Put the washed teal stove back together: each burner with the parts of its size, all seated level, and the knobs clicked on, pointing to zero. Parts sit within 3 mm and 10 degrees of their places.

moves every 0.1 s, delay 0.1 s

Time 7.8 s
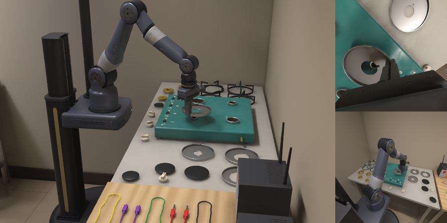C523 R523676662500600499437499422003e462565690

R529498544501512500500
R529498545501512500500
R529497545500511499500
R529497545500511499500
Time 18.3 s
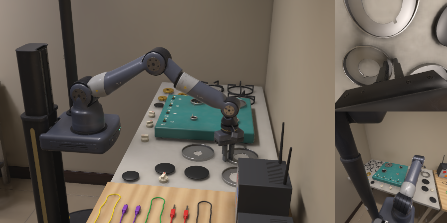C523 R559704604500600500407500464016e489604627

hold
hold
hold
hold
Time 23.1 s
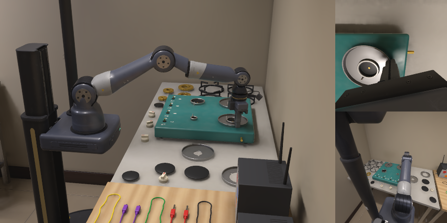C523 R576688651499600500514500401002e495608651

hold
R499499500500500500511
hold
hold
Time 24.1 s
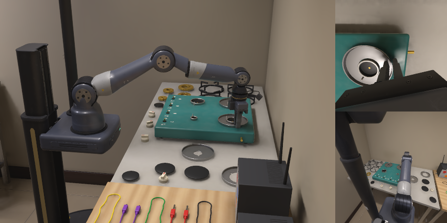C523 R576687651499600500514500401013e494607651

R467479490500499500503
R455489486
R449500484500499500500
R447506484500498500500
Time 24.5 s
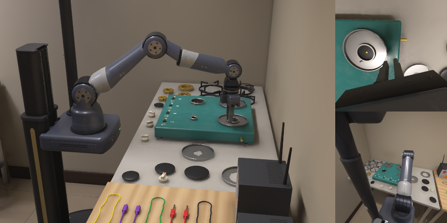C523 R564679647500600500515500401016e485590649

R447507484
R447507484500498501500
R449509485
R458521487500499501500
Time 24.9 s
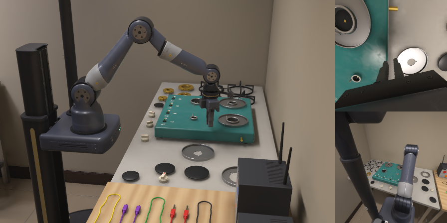C523 R541682640500600500518500402016e471576646

R469533491
R482534495
R492526498
R498513499
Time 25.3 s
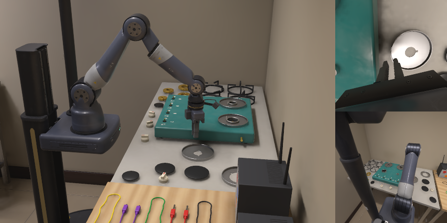C523 R527693636499600500519500402016e469574644

hold
hold
hold
R499505500
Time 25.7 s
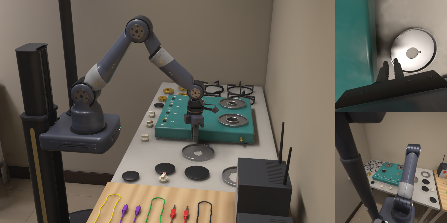C523 R527697636499600500519500402016e471575643

R499511500500499499500
R499513500
R499511499
R499508499
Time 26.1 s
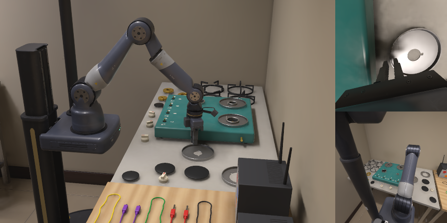C523 R527701636500600500520500402016e473577643

R499504500
R499501500
R499500500
R499500500500500500484
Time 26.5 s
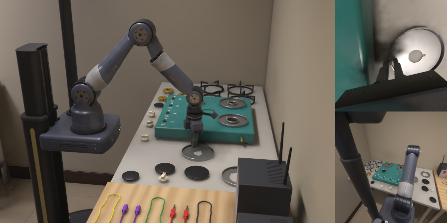C523 R527703636500600500520500402016e474579643

hold
hold
hold
hold
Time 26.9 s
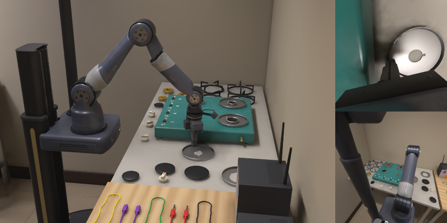C523 R527703636500600500520500402002e474579643

hold
R500488500500502500500
R500477500500505500500
R501472502500511500500
R502473503500516500500
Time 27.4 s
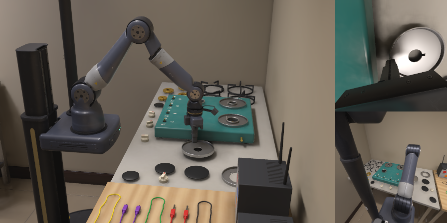C523 R527697636499600500514500401002e471576643

R503475504500518500500
R502477504500519500500
R502480503500519499500
R503482503500519499500
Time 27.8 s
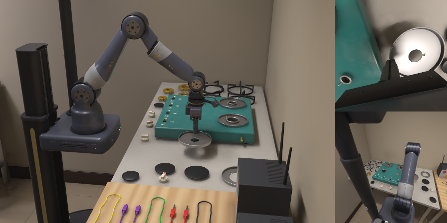C523 R529687638499600500486500401002e467572645

R502487504500519500500
R503492504500519500500
R503495503500519500500
R503496503500519500500
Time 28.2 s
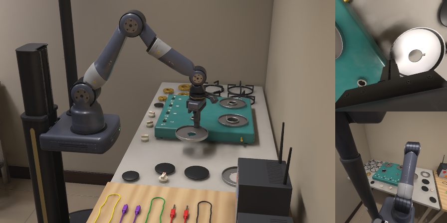C523 R530683640500600500458500409002e464570646

R502496503500519500500
R502496504500519500500
R502496504500519500500
R502496503500519500500
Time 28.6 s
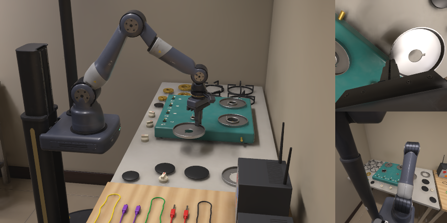C523 R532681642500600500434500425002e465570647

R503496503499519500500
R503496503499519500500
R502496504500518500500
R502496504500519499500
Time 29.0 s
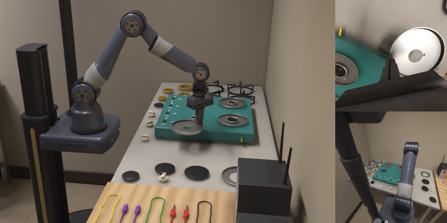C523 R533680643500600500415500447002e465571648

R502496504500519499500
R502496503500518500500
R503496503500519500500
R503496503500519500500
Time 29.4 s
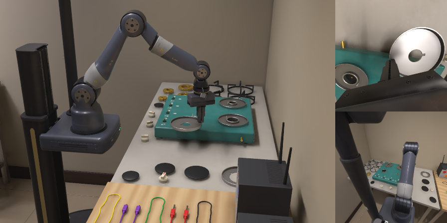C523 R535678645500600500403500474002e465570648

R502496503500519500500
R502497503500519500500
R502497504500519500500
R502497504500518500500
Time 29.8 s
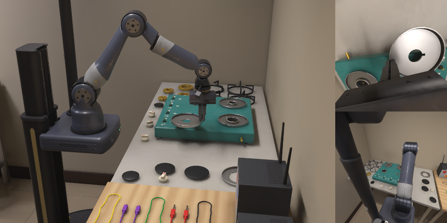C523 R536677646500600499400500503002e466571649

R502497503500519500500
R502497503500519501500
R503498504501519501500
R503498504501519500500
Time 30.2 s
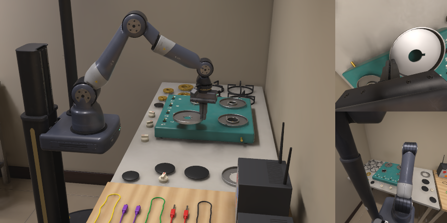C523 R538676648499600499405500531002e466571650

R502498503500519500500
R502497503500519500500
R502497503500518500500
R502497504500519500500
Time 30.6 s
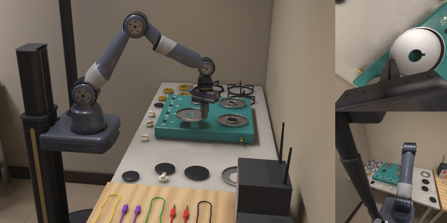C523 R539676650499600500418500557002e467572651

R502497504500519500500
R502497503500519500500
R502498503500519500500
R503498504501519500500
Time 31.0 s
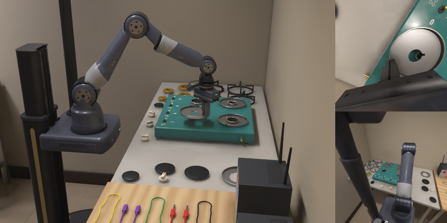C523 R540675651499600499438500578002e468573651

R503497504501519500500
R502497503500518500500
R501498503500515500500
R500498502500511500500
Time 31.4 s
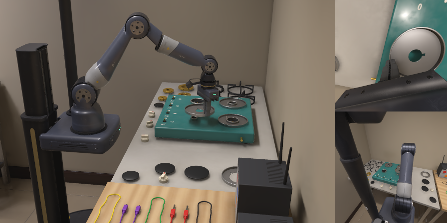C523 R542675653499600500462500592002e469573652

hold
hold
R499499499501500500500
hold
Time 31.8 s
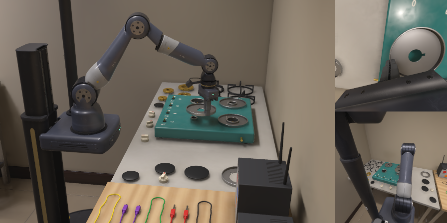C523 R542674654499600500469500595002e469573652

hold
R491501505
R483503510
R482505510
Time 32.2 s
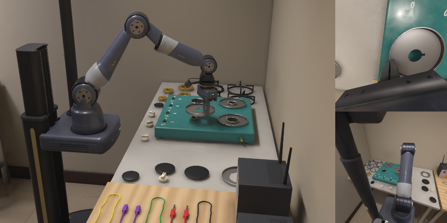C523 R540675655499600500469500595002e468573653

R485507508
R490509505
R494509502
R497510501
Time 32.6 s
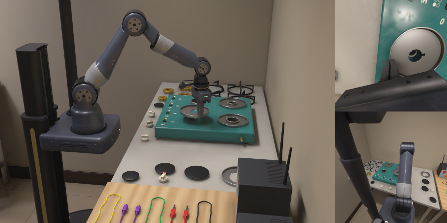C523 R535679658499600500469500595002e466571654

R498512500
R499512500
R499511499
R500511499
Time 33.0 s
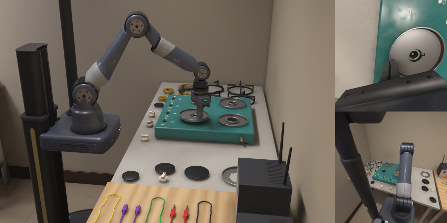C523 R534684658499600500469500595002e468573655

R500510499
R499506500
hold
hold
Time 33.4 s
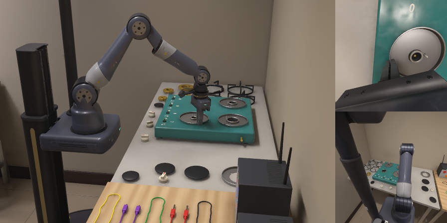C523 R534688658499600500469499595002e470574655

hold
R499499499499500500511
hold
R499499500500500500500
hold
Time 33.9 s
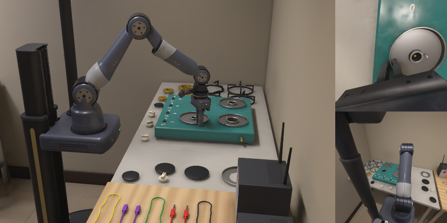C523 R534688658499600499469500595013e470574655

hold
hold
R500489498
R501480494
R507481477
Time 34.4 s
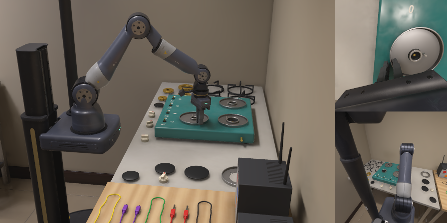C523 R535685658499600500469500595013e469574655

R513490460500499500503
R516499450
R517507448500499500500
R518511448500499500500
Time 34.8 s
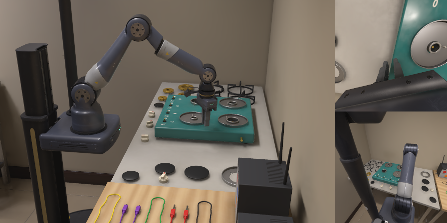C523 R541682641499600500468500595016e470575648

R517512449
R517513448500499499500
R517514450500498499500
R517514449
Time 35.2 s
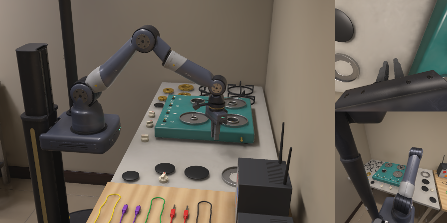C523 R549688619499600501466499594016e478584637

R517514449
R517514449499499500500
R516513452
R513510462
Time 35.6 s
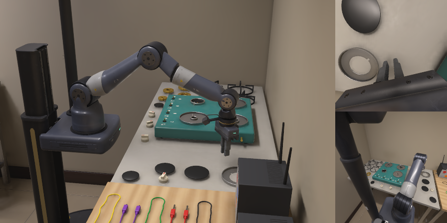C523 R557695597499600500464499593016e485597625

R508507474
R504503487
hold
hold
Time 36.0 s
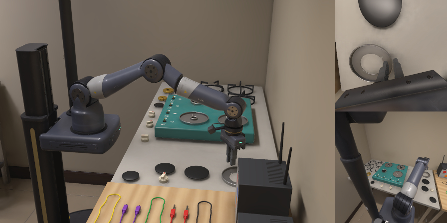C523 R560697587499600500464499593016e488608618

hold
hold
R499505501500499499500
R500511501
R500512500
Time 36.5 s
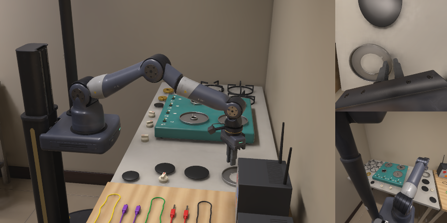C523 R560698587499600500464500593016e488608618

R500511500
R499508500
R499504500
R499501500
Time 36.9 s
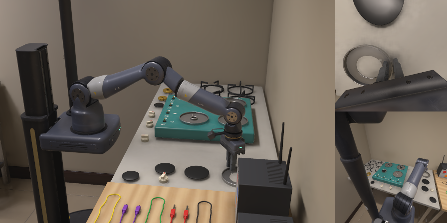C523 R560703587500600500464500593016e489611618

hold
R500499500500500500484
hold
hold
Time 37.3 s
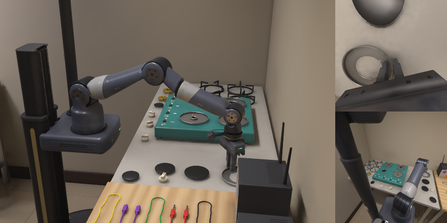C523 R560704587500600500464500593014e489611618

hold
hold
hold
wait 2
R498489503500499500500
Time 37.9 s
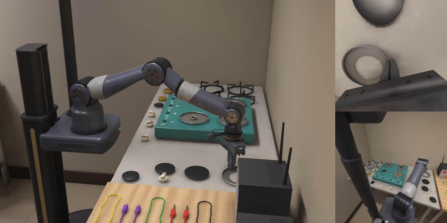C523 R560704587500600500464500593002e489611618

R496480509500497500500
R492475523500491500500
R488477536500485500500
R486478543500482500500
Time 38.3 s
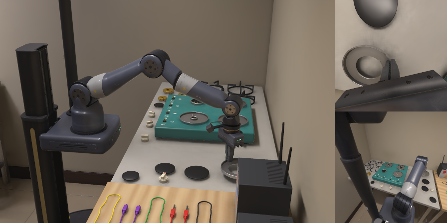C523 R558696594500600500455499589002e487604620

R485481545500482500500
R485483545500481500500
R485483545500481500500
R485482545500482500500
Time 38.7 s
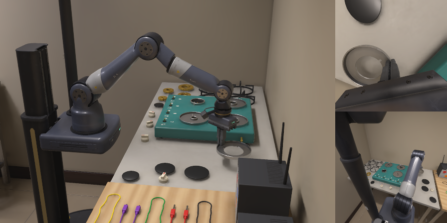C523 R552688613500600500431500573002e481590631

R485483544500482500500
R485484544500482500500
R485485545500481500500
R485486545501482500500
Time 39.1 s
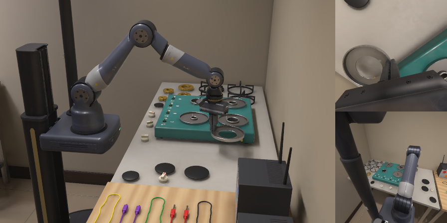C523 R546681633500600500414500551002e475579642

R486489544501482500500
R485491544500481500500
R485494544500482500500
R486496544500482500500
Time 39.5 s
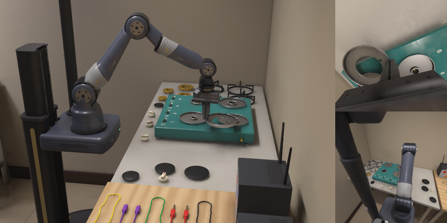C523 R540677653500600500403500525002e469573651

R486497544500482500500
R485497545501482500500
R485498544501482500500
R485498543500482500500
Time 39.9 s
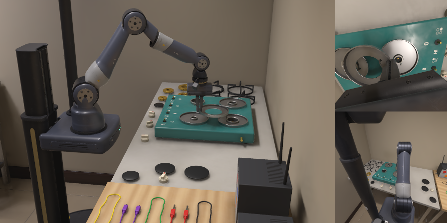C523 R534676672499600500400499498002e465571659

R485497545500481500500
R485497544501481500500
R485497543501482500500
R485497543500482500500
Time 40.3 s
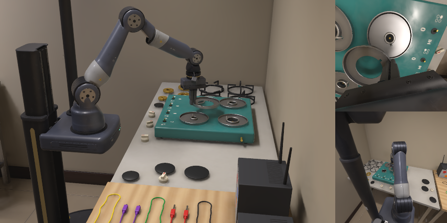C523 R528676692499600500405499469002e461570668

R485497544500482500500
R486497544501482500500
R486497541501483500500
R488498534501486500500
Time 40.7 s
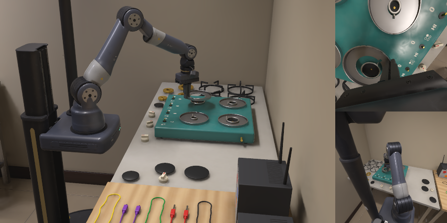C523 R522675711499600499417499444002e459570676

R492498523501490499500
R496498510
R498499502500499500500
hold
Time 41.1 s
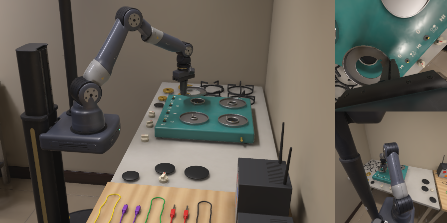C523 R519674720500600500424499435002e458571681

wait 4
R500499498
hold
hold
hold
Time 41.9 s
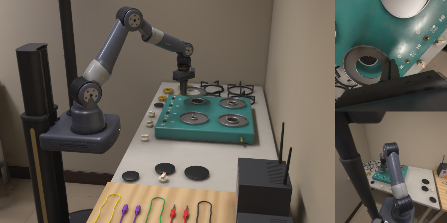C523 R519675720499600499424499435002e458571681

R506500497
R512503494501499499500
R513506494
R510507495
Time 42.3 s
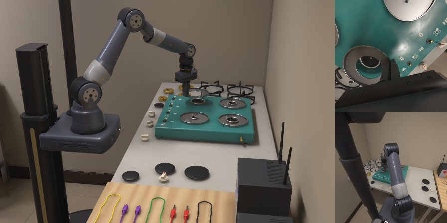C523 R522676718500600500425500434002e460573681

R506508497
R504509498
R502510499
R500511499
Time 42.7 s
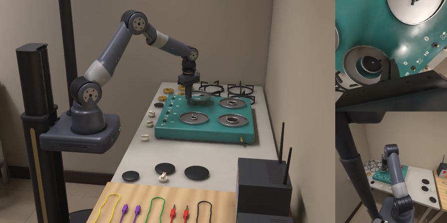C523 R525680717500600500425500434002e463575681

R499511499
R499511499
R499512499
R499511499
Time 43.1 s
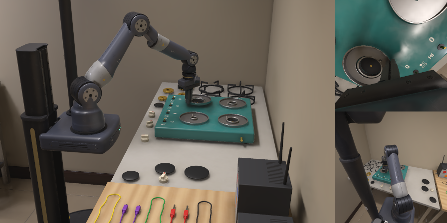C523 R525686717500600500425500434002e465577682

hold
R499500499
hold
hold
R499499500500500500511
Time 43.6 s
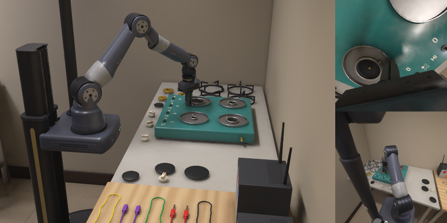C523 R525688717500600500425500434002e466578683

hold
hold
hold
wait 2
R499492499
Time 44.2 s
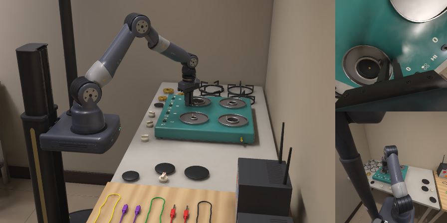C523 R525688717500600500425500434013e466578683

R498484501
R495477511
R492476523500500500540
R488484535500500500540
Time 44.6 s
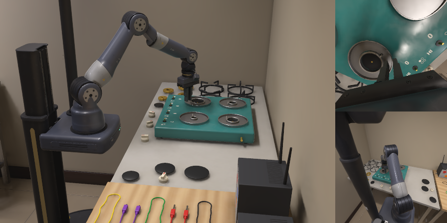C523 R524681721500600500425500434013e464576683

R486493541500500500540
R485501541500500500540
R486504539500500500540
R489505529500500500540
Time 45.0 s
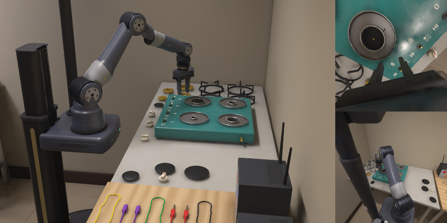C523 R518679738500600500425500434049e461578690

R493505519501500500540
R497502508501500500500
hold
hold
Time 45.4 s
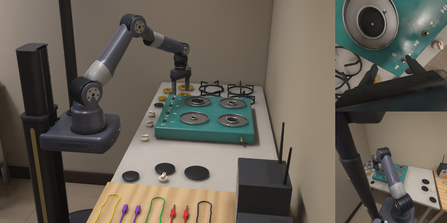C523 R516681745500600500425500434085e460581696

hold
B500501500
B500508500
B500522500
